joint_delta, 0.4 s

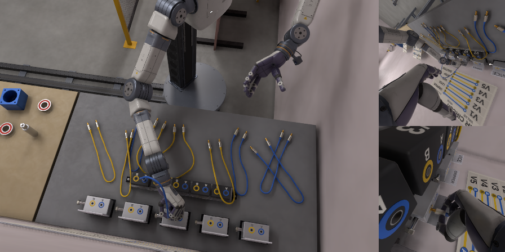R joints 10 53 14 65 50 -25 -77, 561 -780 79, 35 -83 -43, 92 39 1, 0, tips 17 36 104, 19 57 108, 7 45 63, -10 43 56, -22 42 51. L joints 116 5 -118 87 39 19 -42, 540 -250 330, 55 -84 2, 71 48 52, 96, tips 15 12 123, 21 -106 124, 4 -106 125, -13 -107 122, -28 -104 102. Torso joints 708. Base. Camera 680 -779 1184, -27 28 -92, 74 67 -1

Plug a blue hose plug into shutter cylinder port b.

R491494500500499509500500t503518490i503481487m500500500r500500500l501499501 L500499500499500500501500t500500500m500500500 B500500500
